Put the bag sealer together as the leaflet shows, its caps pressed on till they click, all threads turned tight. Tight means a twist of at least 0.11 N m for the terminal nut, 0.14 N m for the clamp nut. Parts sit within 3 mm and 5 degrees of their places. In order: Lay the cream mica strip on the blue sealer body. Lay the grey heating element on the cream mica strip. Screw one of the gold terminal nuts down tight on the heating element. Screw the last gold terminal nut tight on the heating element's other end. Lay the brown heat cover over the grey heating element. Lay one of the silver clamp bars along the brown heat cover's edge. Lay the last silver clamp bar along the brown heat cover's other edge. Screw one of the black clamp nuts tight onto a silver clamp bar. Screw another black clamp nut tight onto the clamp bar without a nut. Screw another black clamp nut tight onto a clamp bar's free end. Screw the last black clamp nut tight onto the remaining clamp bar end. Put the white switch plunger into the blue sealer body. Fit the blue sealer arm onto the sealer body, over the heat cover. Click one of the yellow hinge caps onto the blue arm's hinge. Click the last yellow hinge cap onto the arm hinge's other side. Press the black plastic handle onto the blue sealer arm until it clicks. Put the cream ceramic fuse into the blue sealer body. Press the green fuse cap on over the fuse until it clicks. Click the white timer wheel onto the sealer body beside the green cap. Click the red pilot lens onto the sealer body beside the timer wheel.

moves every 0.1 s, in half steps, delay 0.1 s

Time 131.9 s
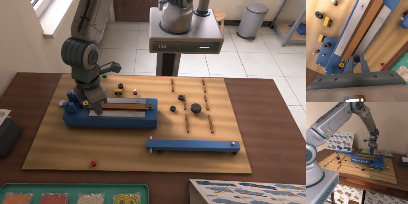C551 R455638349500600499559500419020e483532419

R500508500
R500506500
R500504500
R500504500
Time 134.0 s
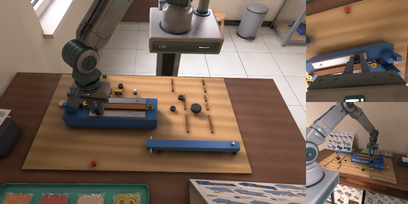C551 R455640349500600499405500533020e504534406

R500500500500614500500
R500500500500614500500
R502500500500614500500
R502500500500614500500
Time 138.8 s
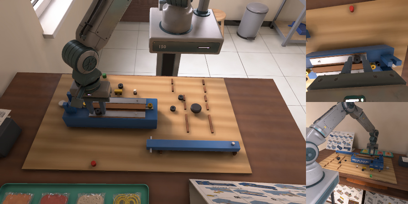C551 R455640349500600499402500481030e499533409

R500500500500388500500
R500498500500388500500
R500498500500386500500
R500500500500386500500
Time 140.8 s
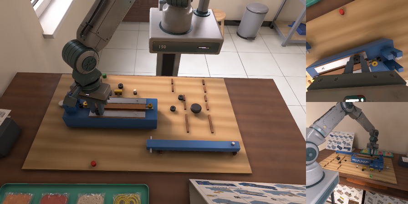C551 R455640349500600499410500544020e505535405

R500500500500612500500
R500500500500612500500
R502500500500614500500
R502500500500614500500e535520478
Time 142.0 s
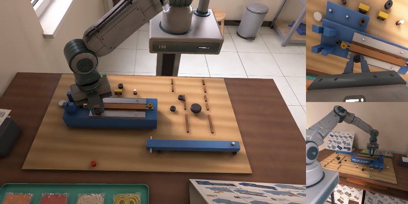C551 R455640350500600500598500520020e522546395

R500500498500612500500
R500500498500600500500
R500500498500582500500
R500500498500548500500
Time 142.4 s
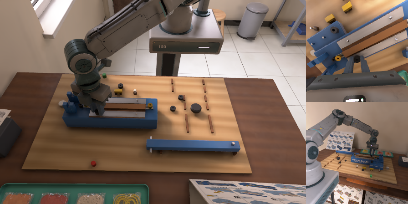C551 R455640350500600500587500450020e526551392

hold
hold
R500500498500500502500
hold
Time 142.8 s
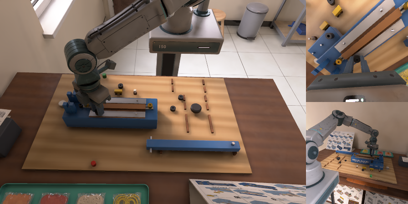C551 R455640349500600500582500443020e526551392

hold
R500500500500500500500
hold
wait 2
R500500498500464500510
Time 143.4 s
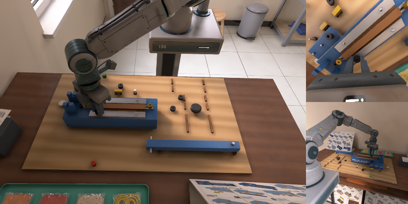C551 R455640349500600499582500443020e526551392

R500500498500430500500
R500500498500406500500
R498500502500394500500
R500500502500388500500e481478513
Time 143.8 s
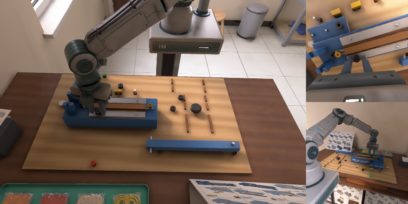C551 R455640349500600500600500501030e523547394

R500500500500386500500
R500500500500386500500
R498498500500386500500
R500500502500386500500
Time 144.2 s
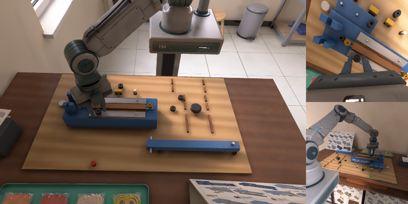C551 R455640349500600499567501575030e518542397

R500500500500386500500
R500500500500386500500e475482515
R500500500500386500500
R500500500500386500500
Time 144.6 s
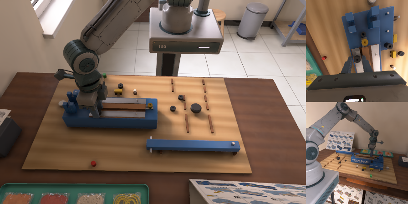C551 R455640349499600499490501599030e512538401

R500498500500386500500
R500498500500386500500
R500500500500386500500
R500500500500386500500
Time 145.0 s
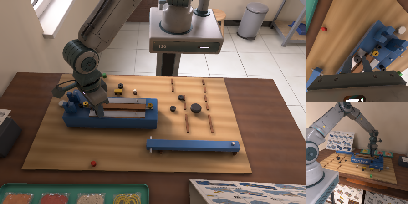C551 R455640349500600499420500559030e505535405

R500500500500388500500
R500500500500388500500e475494515
R500500500500386500500
R500500500500386500500
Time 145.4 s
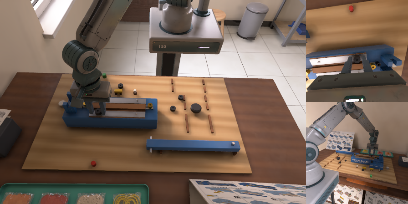C551 R455640349500600499402500481030e499533408

R500498500500386500500
R500498500500386500500
R500500500500386500500
R500500502500386500500
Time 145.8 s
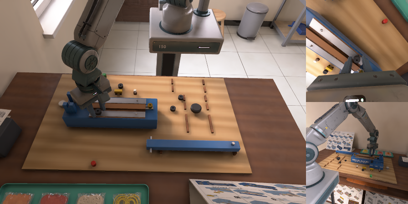C551 R455640349500600499448500415030e492532412

R500500500500390500500
R500500500500408500500
R500500500500434500481
R500500500500486500500
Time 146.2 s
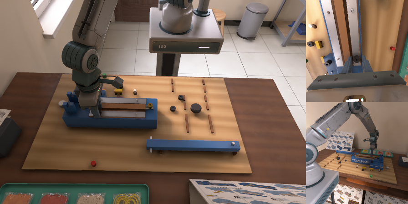C551 R455640349500600500512500401028e487533416

R500500500500538500500
R500500498498580500500
R500500498500604500500e535498482
R500500500500614500500
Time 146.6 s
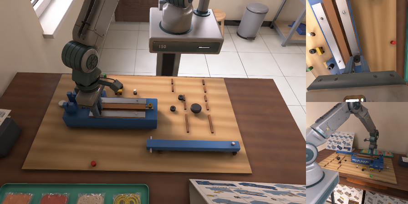C551 R455640349500600499465500406020e491532413

R500500500500614502500
R500500500500614502500
R500500500500614500500
R500500498500614500500
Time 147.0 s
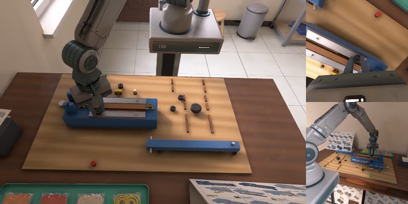C551 R455640349500600499407500463020e497533410

R500500500500614500500
R500500500500614500500
R500500500500614500500
R500500500500614500500e537514478
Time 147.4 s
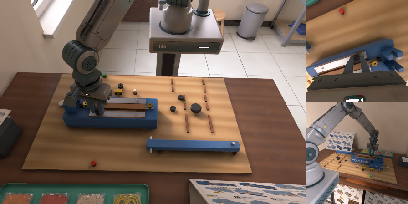C551 R455640349500600499410500544020e504534406

R500500500500614500500
R500500500500614500500
R500500500500614500500
R500500500500614500500
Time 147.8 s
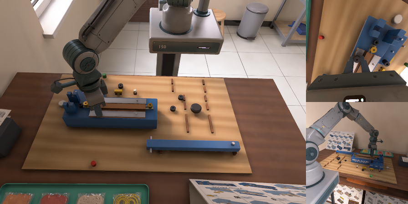C551 R455640349500600499471501596020e511537402

R500500500500614500500
R500500500500612500500
R500500500500612500500
R500500500500614500500e531526479
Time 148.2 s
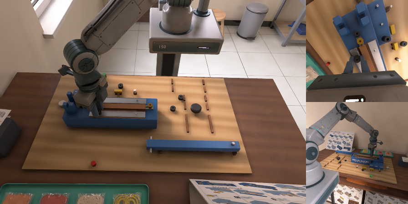C551 R455640349500600499551501586020e516541398

R500500500500614500500
R500500500502614500500
R500500500500614500500
R500500500500614500500
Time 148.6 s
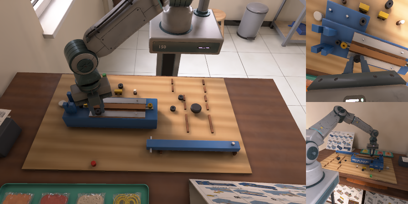C551 R455640349500600499598500521020e522546394

R500500500500612500500
R500500500500600500500
R500500498500582500500e519524487
R500500498500550500500
